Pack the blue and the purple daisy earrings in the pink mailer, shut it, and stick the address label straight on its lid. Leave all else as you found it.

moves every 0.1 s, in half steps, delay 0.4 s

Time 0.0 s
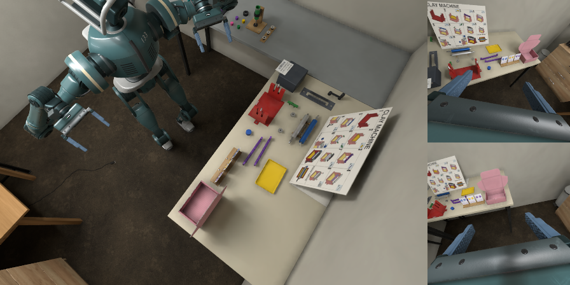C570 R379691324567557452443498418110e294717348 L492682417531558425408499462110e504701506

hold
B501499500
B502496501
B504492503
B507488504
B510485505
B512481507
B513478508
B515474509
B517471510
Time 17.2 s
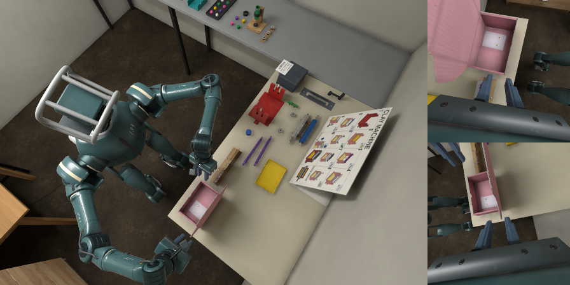C570 R460726234525590536581500442027e382713229 L475745300485592463418510557028e485714392

L517498530511500519500
L508498515505500509500
hold
hold
hold
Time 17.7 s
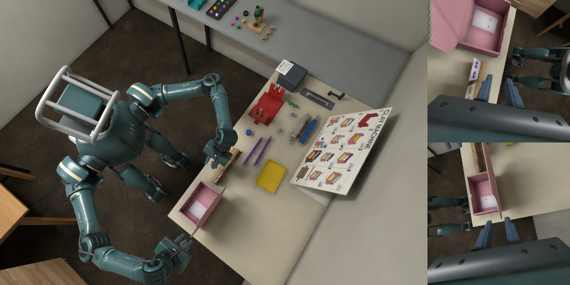C570 R460726234525590536581500442027e382713229 L482744312461589476420481557028e485717394

L518506485
L538512470
L551520460502500502500
L552524456
L535530464
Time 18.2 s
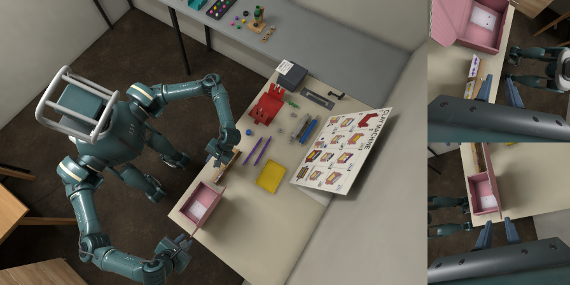C570 R460726234525590536581500442027e382713229 L483744311460589476420480557028e485717393

L512534474e499506478
L496536484
L488532490
L491520495500500500500
L498506498
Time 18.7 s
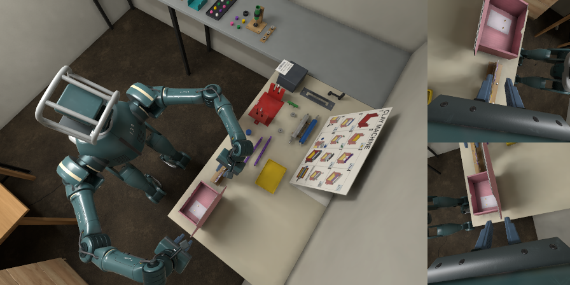C570 R460726234525590536581500442027e382713229 L493752302459588477421478557028e486719381

L500500500
L500500500500500500472
hold
hold
hold
hold
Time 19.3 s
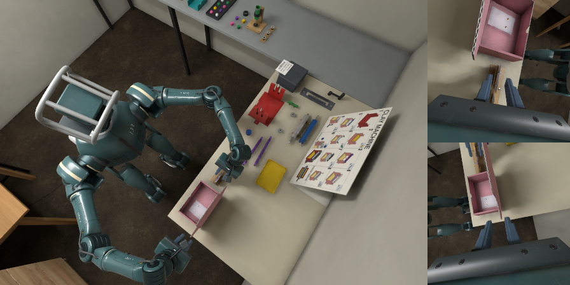C570 R460726234525590536581500442027e382713229 L492756301459589477421478557028e486720381

hold
hold
hold
L506478497
L509452495
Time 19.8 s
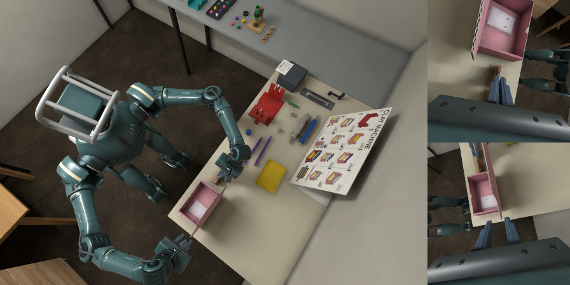C570 R460726234525590536581500442027e382713229 L492756301459588478421478557003e486720381

L507430493495500495500
L501420496493500491500
L498408500490500485500
L494408499487500482500
L482438491485500478500
L473476480480500473500
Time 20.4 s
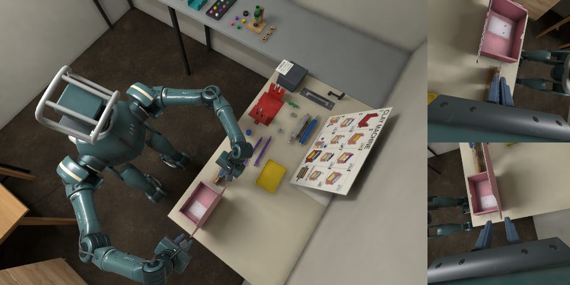C570 R460726234525590536581500442027e382713229 L493745300461589476420480557003e485716379

L466508477477502471500
L464518475475502469500e502504540
L462524473477500469500
L462524473477500469500
L464524473477500469500
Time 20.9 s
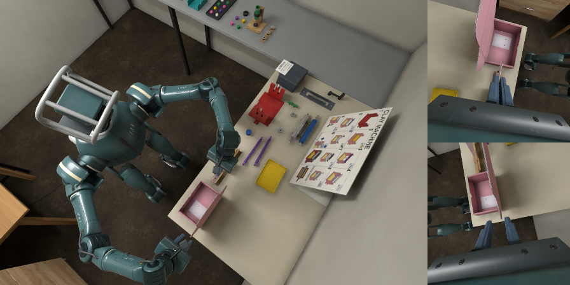C570 R460726234525590536581500442027e382713229 L488731296482590461419509558003e484709386

L464522473477500469500
L462520473477502471500
L462520475477502471500
L464520475477500469500
L464518477477500471500
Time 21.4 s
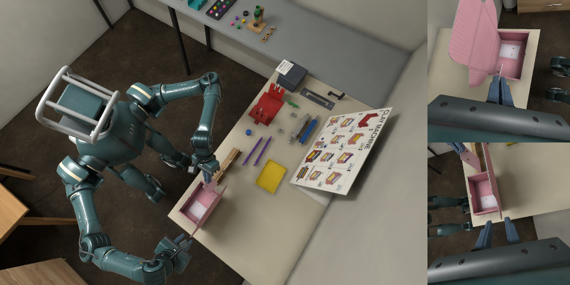C570 R460726234525590536581500442027e382713229 L478737289507582443427543553003e484710392

L469514480482502476500
L478510485487500482500
L489504492493500491500
hold
hold
